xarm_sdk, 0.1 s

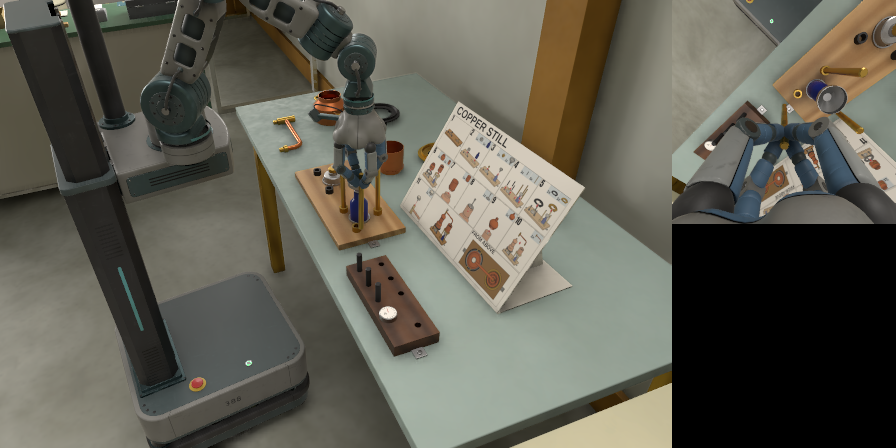R 352 -366 907, 1 -1 -100, 100 -5 1, 4, tips 0 -11 157, 12 0 156, 0 12 157, -12 0 157. Base. Camera -124 -1236 1534, 34 72 -60, 89 -46 -4
arm.set_servo_cartesian([351.6, -365.9, 907.4, 179.6, 0.5, 86.9])
arm.set_gripper_position(23)
arm.move_thumb(0.0, -11.1, 156.6)
arm.move_index(11.9, 0.0, 156.3)
arm.move_middle(0.0, 12.3, 157.3)
arm.move_ring(-11.6, 0.0, 157.2)
base.move(0.0, 0.0, 0.0)

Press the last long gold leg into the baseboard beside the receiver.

arm.set_servo_cartesian([353.4, -343.7, 897.3, 179.7, -0.2, 92.4])
arm.set_gripper_position(0)
arm.move_thumb(0.0, 14.3, 139.0)
arm.move_index(-24.9, 0.0, 126.4)
arm.move_middle(0.0, -27.6, 125.4)
arm.move_ring(27.2, 0.0, 125.3)
